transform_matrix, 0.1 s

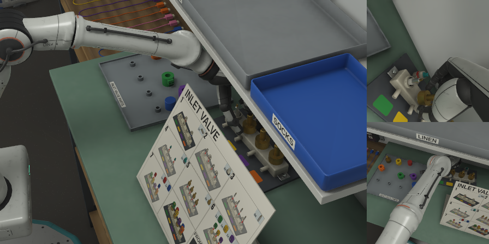R 803 -35 63, 15 -44 -88, 95 31 1, 24, tips 21 34 177, 22 99 178, 9 60 101, -14 58 89, -31 57 82. Base. Camera 407 -1131 1130, 14 72 -68, 98 -22 -3
matrix: -0.264 0.952 0.153 0.803 0.844 0.305 -0.441 -0.035 -0.466 0.013 -0.885 0.063; gripper: 0.024; thumb: 0.021 0.034 0.177; index: 0.022 0.099 0.178; middle: 0.009 0.060 0.101; ring: -0.014 0.058 0.089; little: -0.031 0.057 0.082
base: 0.000 0.000 0.000

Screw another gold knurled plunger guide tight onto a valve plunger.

matrix: -0.374 0.900 0.222 0.803 0.806 0.434 -0.402 -0.036 -0.458 0.029 -0.888 0.064; thumb: 0.022 0.034 0.177; index: 0.021 0.098 0.178; middle: 0.009 0.061 0.104; ring: -0.014 0.058 0.092; little: -0.030 0.056 0.083
